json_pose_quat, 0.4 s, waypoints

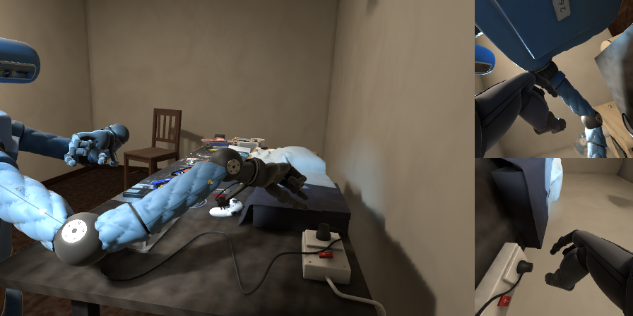R 771 -584 141, 58 -60 -55, 79 57 21, 23, tips 14 22 123, 27 82 125, 6 43 69, -13 41 62. L 363 -196 200, -9 -98 -20, 99 -5 -16, 32, tips 17 -13 123, 26 -79 125, 6 -44 75, -13 -41 66. Camera 242 -1061 390, 56 80 -21, 82 -56 4
{"right": {"position": [0.771, -0.584, 0.141], "rotation": [0.457, 0.444, 0.760, -0.129], "gripper": 0.023, "thumb": [0.014, 0.022, 0.123], "index": [0.027, 0.082, 0.125], "middle": [0.006, 0.043, 0.069], "ring": [-0.013, 0.041, 0.062]}, "left": {"position": [0.363, -0.196, 0.200], "rotation": [0.388, 0.525, 0.568, -0.501], "gripper": 0.032, "thumb": [0.017, -0.013, 0.123], "index": [0.026, -0.079, 0.125], "middle": [0.006, -0.044, 0.075], "ring": [-0.013, -0.041, 0.066]}}

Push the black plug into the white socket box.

{"right": {"position": [0.758, -0.570, 0.168], "rotation": [0.455, 0.444, 0.761, -0.129], "gripper": 0.026, "thumb": [0.016, 0.017, 0.123], "index": [0.026, 0.076, 0.125], "middle": [0.006, 0.044, 0.075], "ring": [-0.013, 0.040, 0.066]}, "left": {"middle": [0.006, -0.044, 0.076]}}
